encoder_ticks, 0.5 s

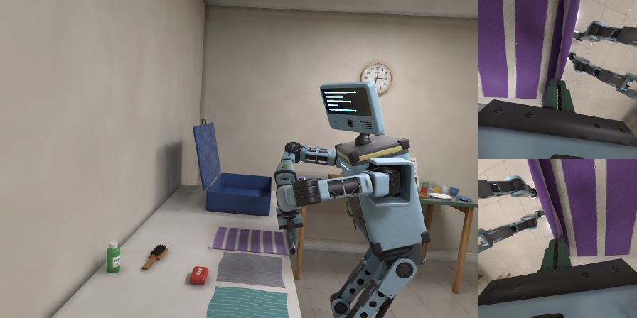R joints 115 20 -124 107 -81 59 -11, 369 -82 45, -20 0 -98, 98 1 -20, 4. L joints 103 24 -110 106 91 -72 -7, 362 72 45, -22 -1 -98, -98 -2 22, 4. Torso joints 461. Base. Camera 515 1604 662, 8 -98 -16, -99 -9 6
3356,2270,641,3260,1127,2723,1921,4,3224,2317,802,3260,3081,1234,1967,4,461,0,0,2048

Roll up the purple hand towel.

3254,2231,708,2991,1377,2928,1657,0,3164,2259,845,2995,3329,1092,1727,0,461,0,0,2048
